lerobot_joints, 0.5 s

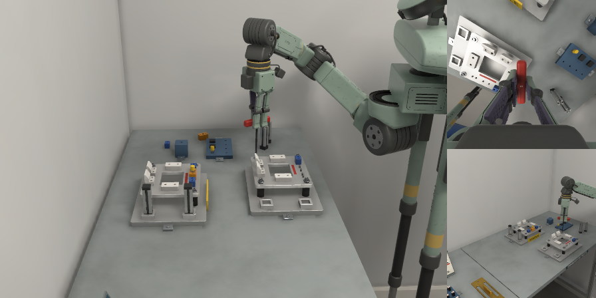R joints 57 108 -57 112 -59 111 -152, 594 23 172, 1 0 -100, 62 -78 0, 14. Torso joints 569. Base. Camera 527 1350 669, 11 -91 -40, -99 -12 -1
{"j1.pos": 57.2, "j2.pos": 108.5, "j3.pos": -56.9, "j4.pos": 111.9, "j5.pos": -58.9, "j6.pos": 111.1, "j7.pos": -152.2, "grip.pos": 12, "t1.pos": 569.1, "forward.pos": 0.0, "left.pos": 0.0, "turn_left.pos": 0.0}

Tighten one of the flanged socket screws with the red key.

{"j1.pos": 62.3, "j2.pos": 115.8, "j3.pos": -61.7, "j4.pos": 112.6, "j5.pos": -54.7, "j6.pos": 103.0, "j7.pos": -116.2, "grip.pos": 0, "t1.pos": 568.3, "forward.pos": 0.0, "left.pos": 0.2, "turn_left.pos": 0.0}
